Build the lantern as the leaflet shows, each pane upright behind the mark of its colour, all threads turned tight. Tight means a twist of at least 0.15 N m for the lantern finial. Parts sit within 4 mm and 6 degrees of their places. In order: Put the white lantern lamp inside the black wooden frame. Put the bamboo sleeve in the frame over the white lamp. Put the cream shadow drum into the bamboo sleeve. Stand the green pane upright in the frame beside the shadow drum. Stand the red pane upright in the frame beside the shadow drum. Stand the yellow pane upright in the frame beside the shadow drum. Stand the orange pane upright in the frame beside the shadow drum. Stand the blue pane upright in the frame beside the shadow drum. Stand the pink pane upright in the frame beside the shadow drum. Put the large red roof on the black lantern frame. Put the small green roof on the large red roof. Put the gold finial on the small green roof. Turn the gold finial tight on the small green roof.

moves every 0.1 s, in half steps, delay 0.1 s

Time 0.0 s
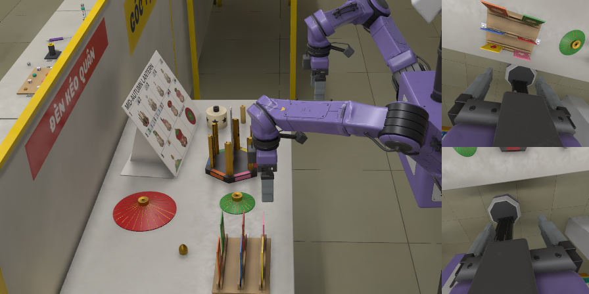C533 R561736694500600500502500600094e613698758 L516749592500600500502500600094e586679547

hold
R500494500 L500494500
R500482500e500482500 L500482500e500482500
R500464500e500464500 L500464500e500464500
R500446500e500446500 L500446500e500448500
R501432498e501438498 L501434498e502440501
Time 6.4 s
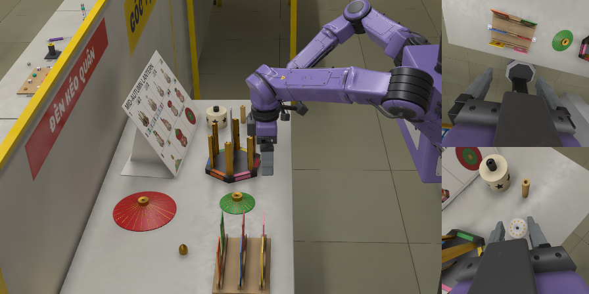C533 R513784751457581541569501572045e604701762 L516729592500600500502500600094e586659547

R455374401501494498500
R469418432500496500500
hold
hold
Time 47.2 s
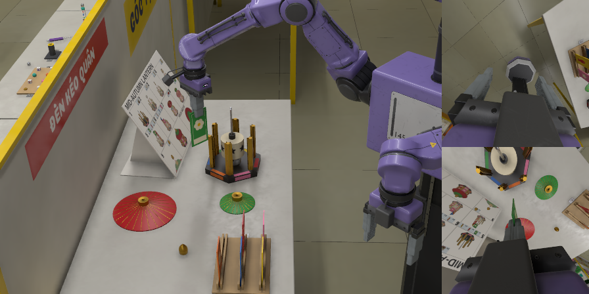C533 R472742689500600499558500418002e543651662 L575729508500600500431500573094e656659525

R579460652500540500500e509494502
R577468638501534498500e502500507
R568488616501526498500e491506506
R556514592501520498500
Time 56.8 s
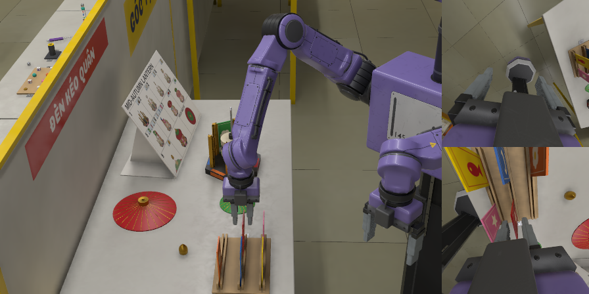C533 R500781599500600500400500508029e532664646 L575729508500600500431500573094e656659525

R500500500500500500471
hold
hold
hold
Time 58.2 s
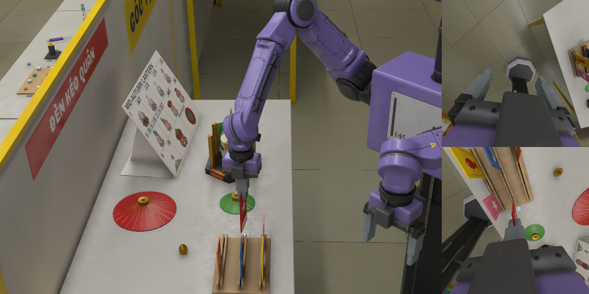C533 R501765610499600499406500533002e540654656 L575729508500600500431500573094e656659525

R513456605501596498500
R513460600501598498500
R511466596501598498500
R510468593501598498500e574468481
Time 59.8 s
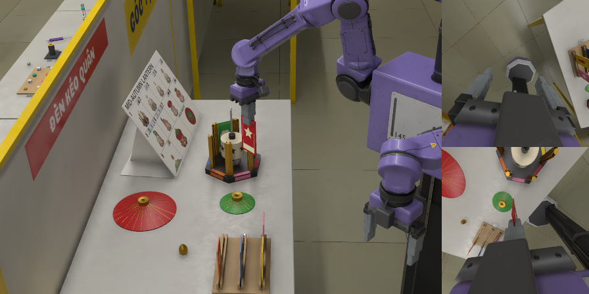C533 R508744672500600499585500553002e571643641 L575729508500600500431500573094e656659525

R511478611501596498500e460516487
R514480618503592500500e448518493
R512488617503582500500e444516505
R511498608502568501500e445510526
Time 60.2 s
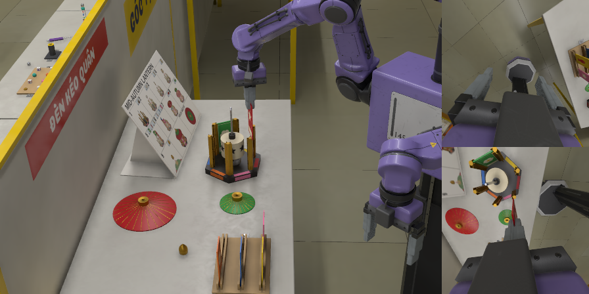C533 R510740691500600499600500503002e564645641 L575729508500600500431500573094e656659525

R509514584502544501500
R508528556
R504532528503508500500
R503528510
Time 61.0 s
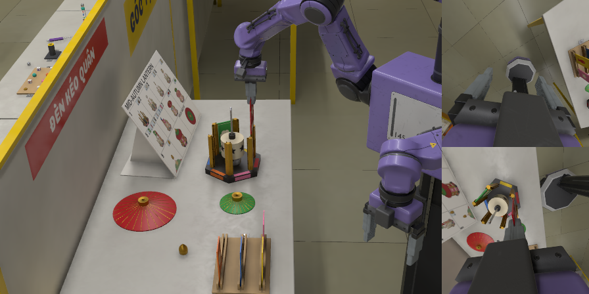C533 R511746702500600500598500483002e556646647 L575729508500600500431500573094e656659525

hold
hold
hold
R500500497
R500502497
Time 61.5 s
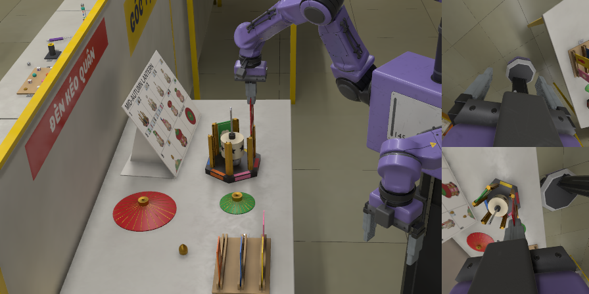C533 R511746702500600500598500483002e556646647 L575729508500600500431500573094e656659525

R500504497
R498508499
R500510500
R500512500
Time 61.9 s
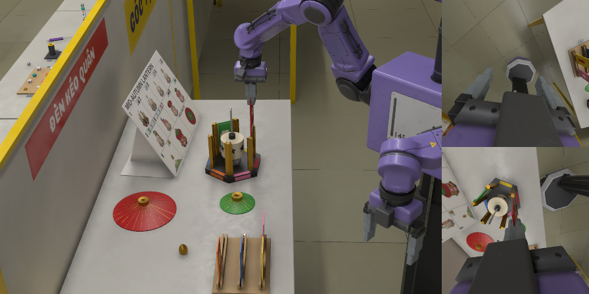C533 R511747702500600500598500483002e555646647 L575729508500600500431500573094e656659525

R500512500
R500512500
hold
R500506500
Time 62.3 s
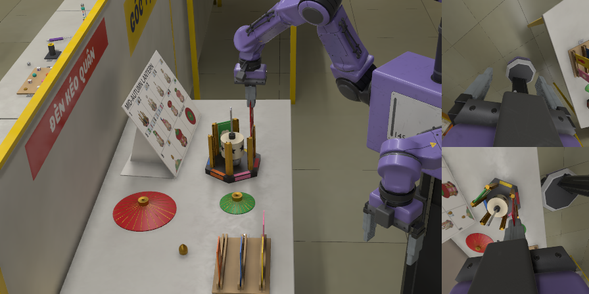C533 R511749702500600500598500483002e554647648 L575729508500600500431500573094e656659525

R500502500
hold
hold
R500520500
R500542500
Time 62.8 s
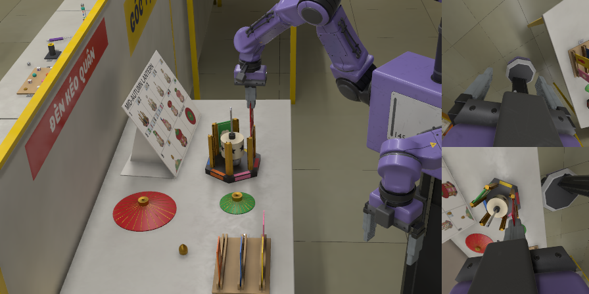C533 R511749702500600500598500483002e554647648 L575729508500600500431500573094e656659525

R500568500
R500580500
R500586500
R503588500
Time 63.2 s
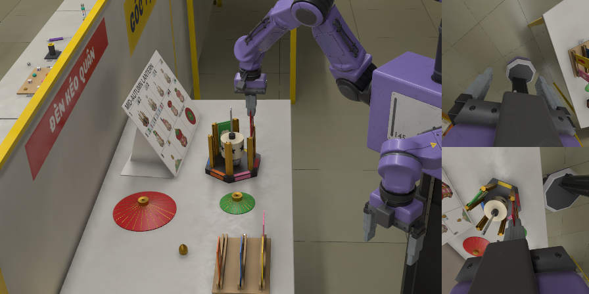C533 R511760702500600500598500483002e547649653 L575729508500600500431500573094e656659525

R503582500
R503574500
R500558500
R500542500
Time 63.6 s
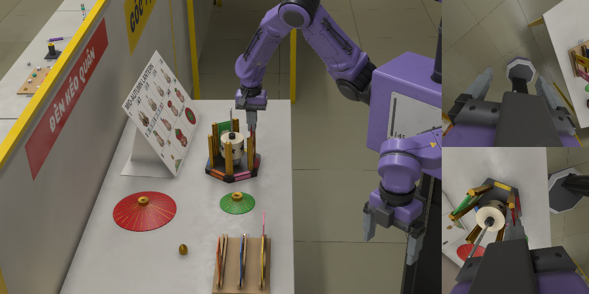C533 R511773702500600500599500483002e540653659 L575729508500600500431500573094e656659525

R500524500
R501510498500500500513
hold
hold
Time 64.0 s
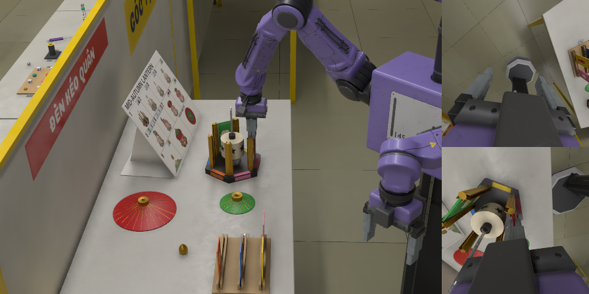C533 R511778702500600500598500483014e539655661 L575729508500600500431500573094e656659525

hold
hold
hold
R500478500
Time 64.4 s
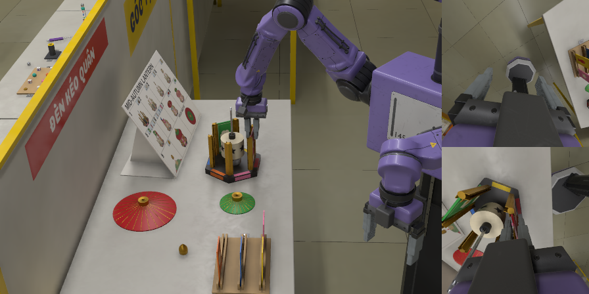C533 R511778702500600500599500483015e539655661 L575729508500600500431500573094e656659525

R501456498
R500438487500496500500e536478452
R501434468500490500500
R500444430500472500500
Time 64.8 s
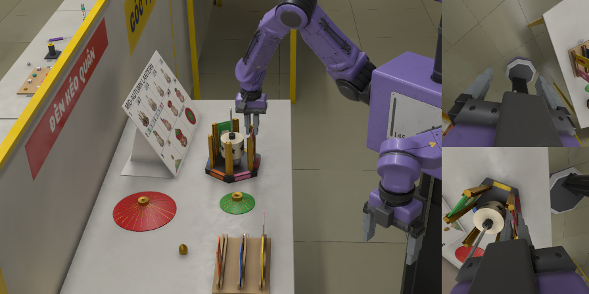C533 R511771701500600500599500484015e544652655 L575729508500600500431500573094e656659525

R499456394500452500506
R500470367500430500500
R501478358500416500500
R503484360500408500500
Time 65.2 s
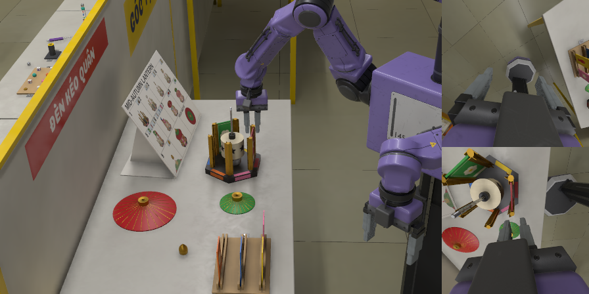C533 R511764685500600500599500511021e555647644 L575729508500600500431500573094e656659525

R503490367498404499503
R501494373498404499500
R500496380498404499500
R501498383498404499500e532494484
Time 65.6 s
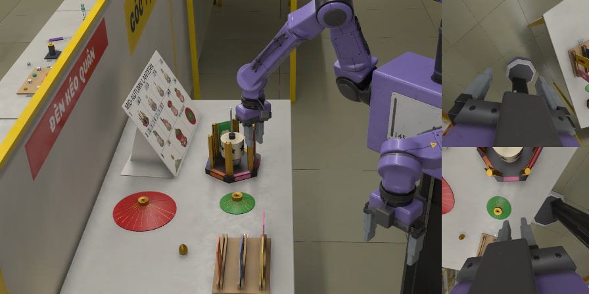C533 R511762663500600501580500560024e565645639 L575729508500600500431500573094e656659525

R499498384498404499505
R500498387498404499500
R499500389498404499500
R500500390497404500500
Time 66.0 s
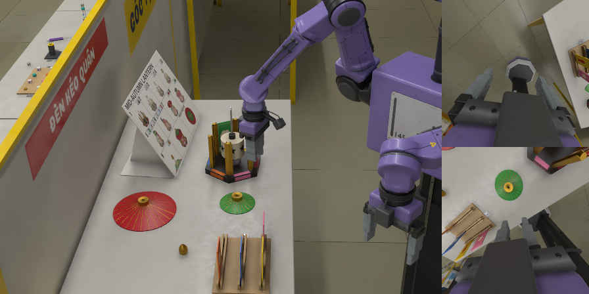C533 R511762647500600501544499590029e568645637 L575729508500600500431500573094e656659525

R499500392497404500500
R500500390497404500500
R500502390498404499500
R500502387498404499500
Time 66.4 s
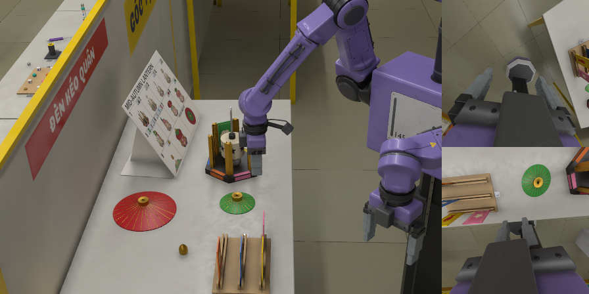C533 R511762627500600500485499599029e567645636 L575729508500600500431500573094e656659525

R501504386498404499500
R501504383497406500500
R500506380499406502500e475522474
R501508373500406500500e472528464
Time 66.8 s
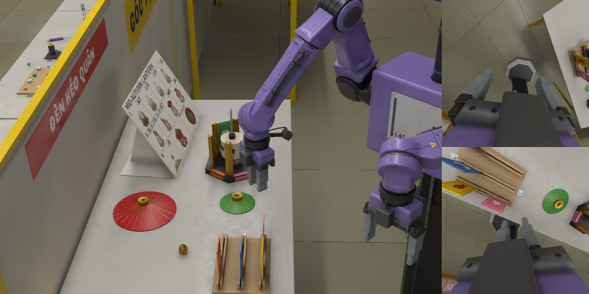C533 R512762608500600500436500577029e563648634 L575729508500600500431500573094e656659525

R501510366500406500500e467536458
R502516361498412499500e464542455
R501520366498422499500
R501526383497438500500
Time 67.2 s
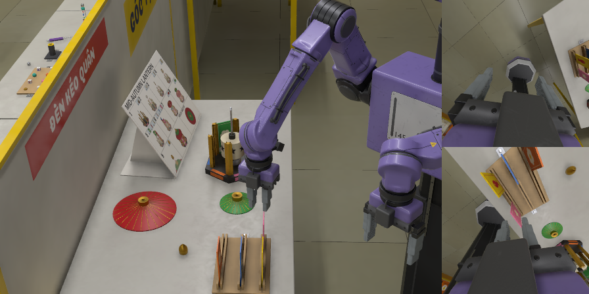C533 R512764587500600501406500534029e558654626 L575729508500600500431500573094e656659525

R499530404497454500500
R499532434499472502500
R500530463
R500522483
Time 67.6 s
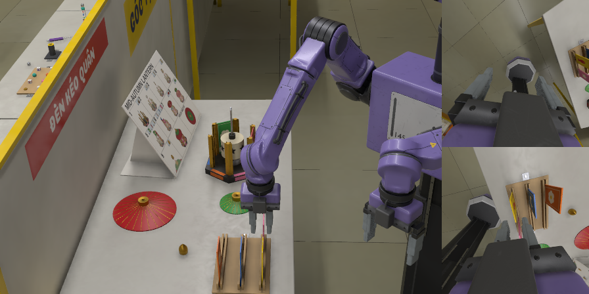C533 R512769571500600501400500509029e554662620 L575729508500600500431500573094e656659525

hold
hold
hold
hold
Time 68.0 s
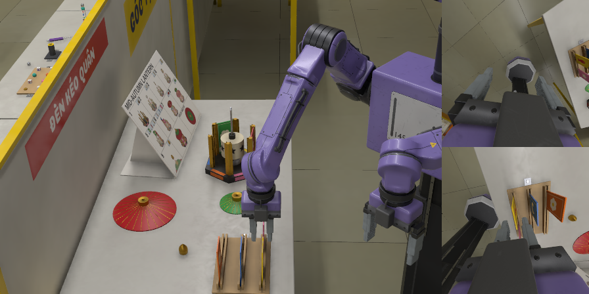C533 R512771570500600500400500508029e554663619 L575729508500600500431500573094e656659525

R502524501
R500546503
R500560503
R499552502
R500534500
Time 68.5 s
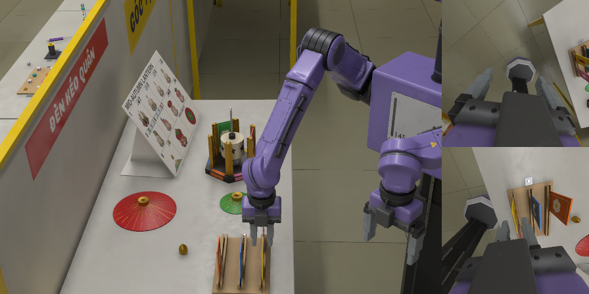C533 R512777570500600500400500508029e552665617 L575729508500600500431500573094e656659525

R500516500
hold
hold
R500500500500500500471
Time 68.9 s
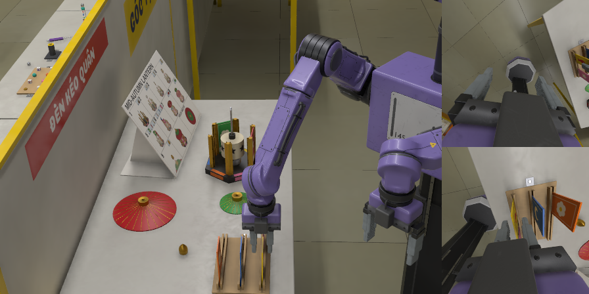C533 R512781570500600500400500508029e551668616 L575729508500600500431500573094e656659525

R500500500
hold
hold
hold
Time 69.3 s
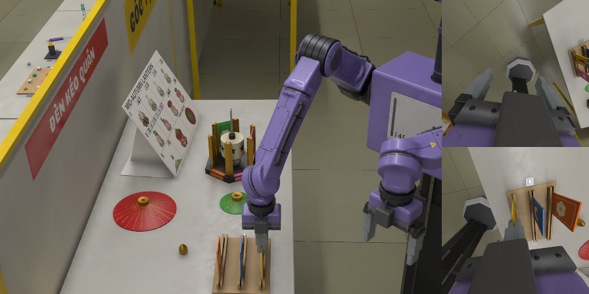C533 R512781570500600500400500508002e551668616 L575729508500600500431500573094e656659525

hold
R500478500
R500454500
R500416503
R500388507
R498368516500506500500
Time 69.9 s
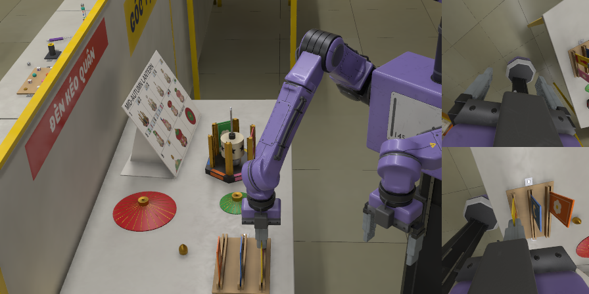C533 R512775570500600500400500508002e553664618 L575729508500600500431500573094e656659525

R494364525500512500500
R490370537501520498500
R484378551501526498500e538448556
R481388568501532498500e537452558
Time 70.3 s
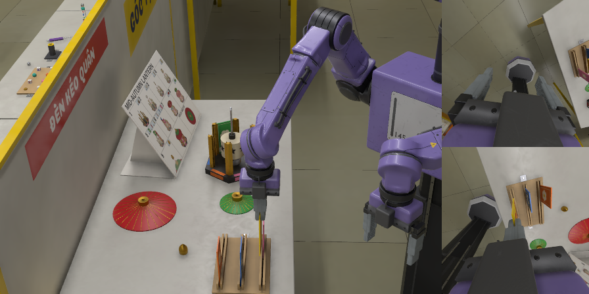C533 R511754573499600500401499513002e558654627 L575729508500600500431500573094e656659525

R476398582500536500500e537456560
R474412598501542498500e533460562
R471428608501544498500e530466560
R467446620501548498500
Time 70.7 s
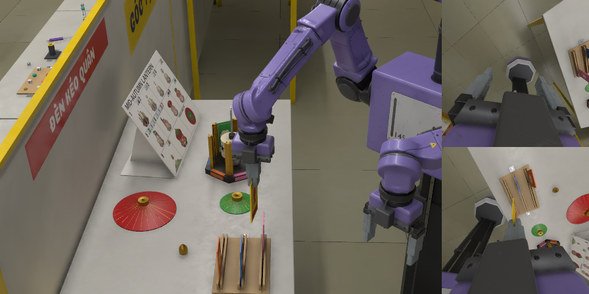C533 R507735587500600500406500535002e565645639 L575729508500600500431500573094e656659525

R464460628500552500500
R463472642500558500500
R463480655500564500500
R468486669501570498500e533488520
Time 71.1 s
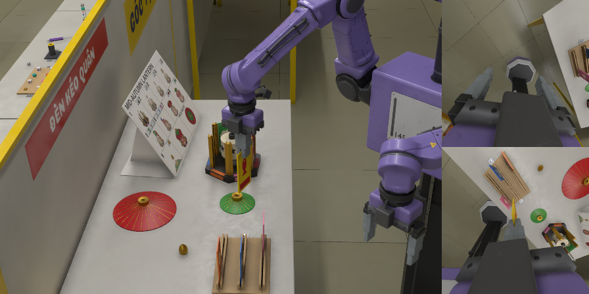C533 R501728608500600499421500561002e569641649 L575729508500600500431500573094e656659525

R476488675501576498500e539494492
R484486678503578500500e538498476
R492486677502580501500e528500483
R500486680503580500500e514504475
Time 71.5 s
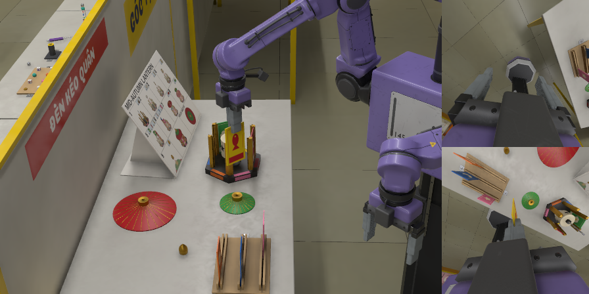C533 R497726636500600499452501588002e575640648 L575729508500600500431500573094e656659525

R506488682503580500500e498512459
R511488681503578500500e478518449
R515488679502576501500e462520454
R519486677502574501500e444522468
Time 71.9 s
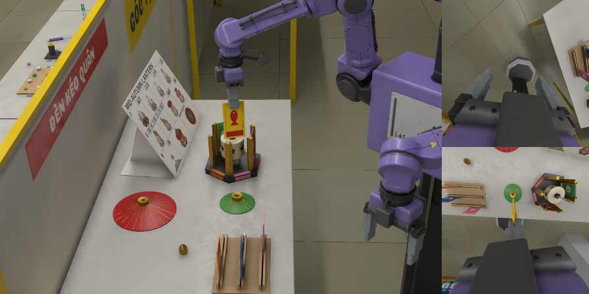C533 R498724665501600499494501600002e573642642 L575729508500600500431500573094e656659525

R522486677503570500500e433520489
R525486674503566500500e424522505
R523486665503558500500e428516529
R523490645503550500500
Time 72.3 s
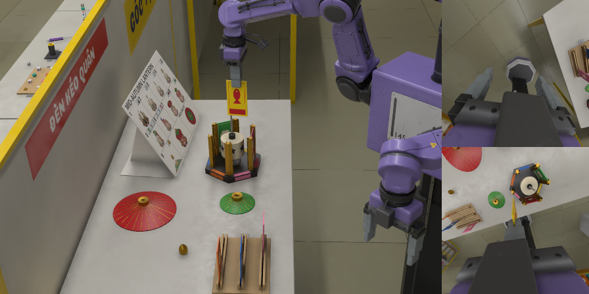C533 R501722693500600498533501594002e562645643 L575729508500600500431500573094e656659525

R522492624503540500500
R518498596504530501500
R515508574504522501500
R510540547503522500500
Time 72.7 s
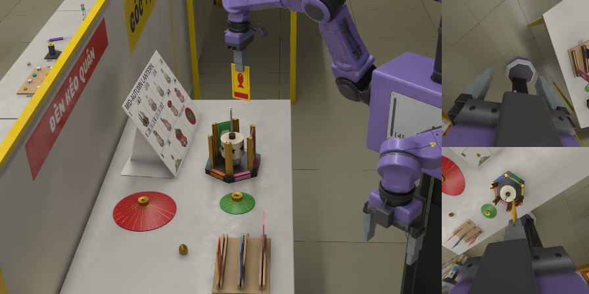C533 R504721713500600499553501585002e556645651 L575729508500600500431500573094e656659525

R504572528501522498500
R502598514500520500500e454522511
R500604507500514500500
R502590504502508501500
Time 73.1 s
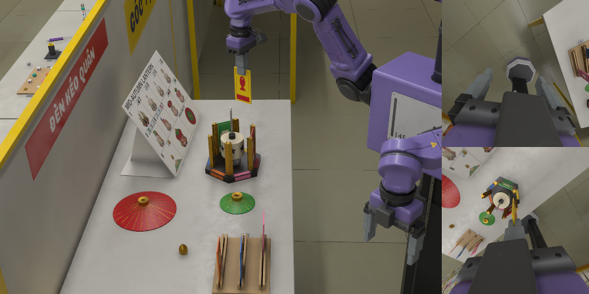C533 R505733718500600499562500578002e549648654 L575729508500600500431500573094e656659525

R502572501
R503548500
R501532498
R500516500
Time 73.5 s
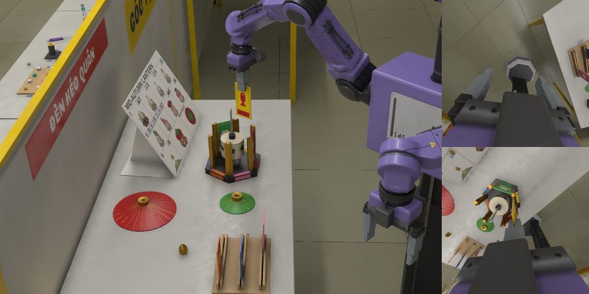C533 R505744718500600500564500577002e545650655 L575729508500600500431500573094e656659525

R500508500
hold
hold
hold
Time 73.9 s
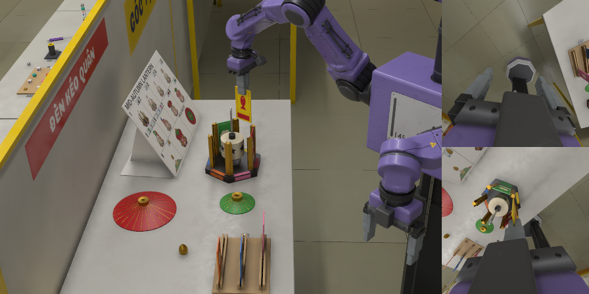C533 R505746718500600500564500577002e545651656 L575729508500600500431500573094e656659525

hold
R501502498
R501504498
R501508498
R503508500
R503510500
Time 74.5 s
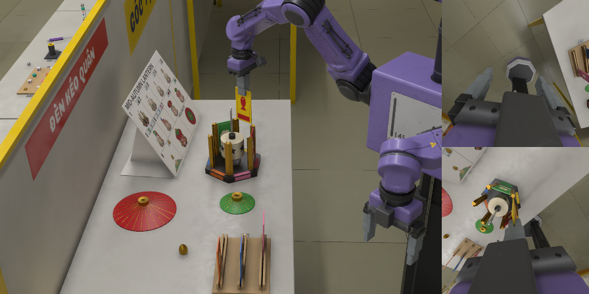C533 R506747718500600500564500577002e545651656 L575729508500600500431500573094e656659525

R500510500
R500512500
R500512500
R500508500
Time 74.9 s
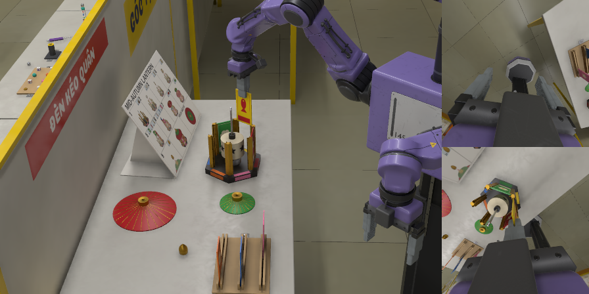C533 R506749718500600500564500577002e544651656 L575729508500600500431500573094e656659525

hold
hold
hold
R500520500
R500542500
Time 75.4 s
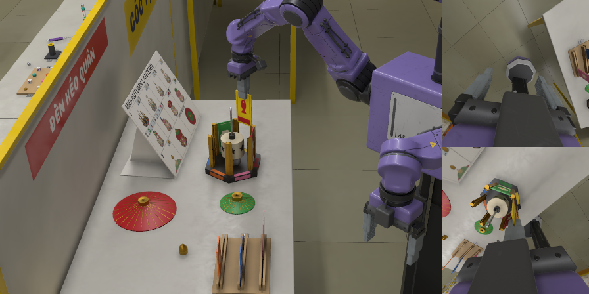C533 R506750718500600500564500577002e544651657 L575729508500600500431500573094e656659525

R500568500e468522519
R500580500
R500588500
R500588500
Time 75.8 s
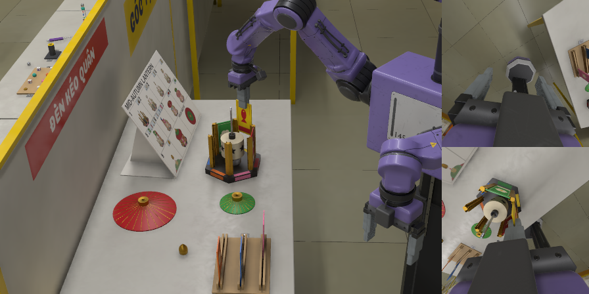C533 R505760718500600500564500577002e540654659 L575729508500600500431500573094e656659525

R503582500
R503574500
R501558498
R500542500
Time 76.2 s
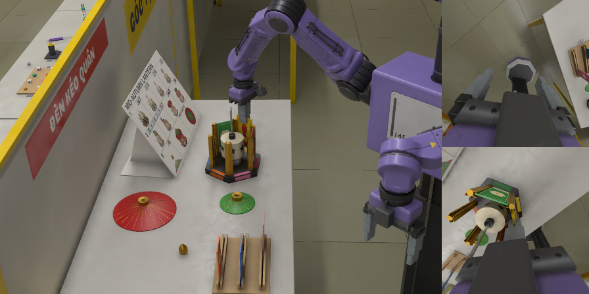C533 R506775718500600500564500577002e533660666 L575729508500600500431500573094e656659525

R500524500
R500510500500500500513
hold
R500500500
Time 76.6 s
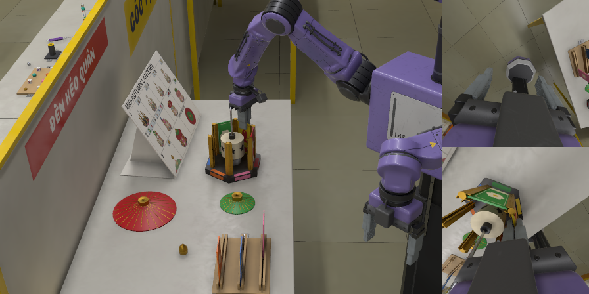C533 R506778718500600500564500577015e532661667 L575729508500600500431500573094e656659525

hold
hold
hold
R501478496
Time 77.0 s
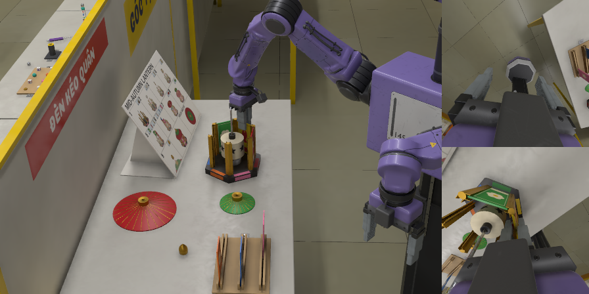C533 R506778718500600500564500577015e532661667 L575729508500600500431500573094e656659525

R502456487
R504442455500490500500e532468444
R509442419500480500505e546462422
R511452376500464500500e559460404
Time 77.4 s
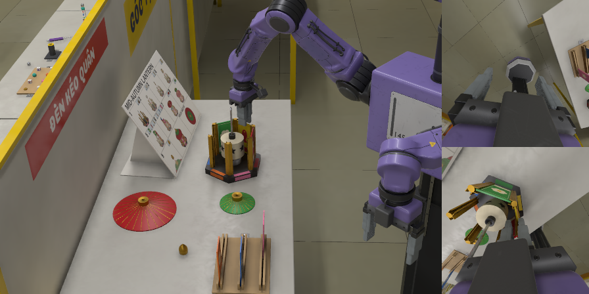C533 R506770712500600500561500579020e537656660 L575729508500600500431500573094e656659525

R514464345500452500500
R515476326498440499500
R516486319498430499505
R513490317498422499500
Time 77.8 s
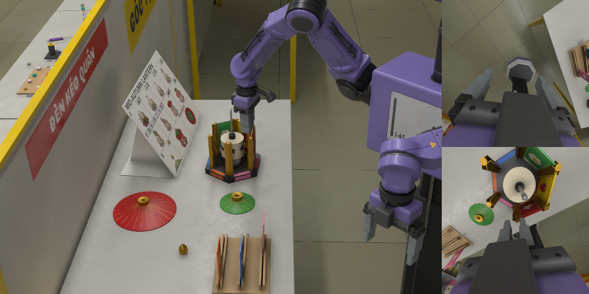C533 R508765686500600500534500594025e549650644 L575729508500600500431500573094e656659525

R507494318498418499500e581490426
R498494316498412499500
R488496316498410499504
R477496315498408499500
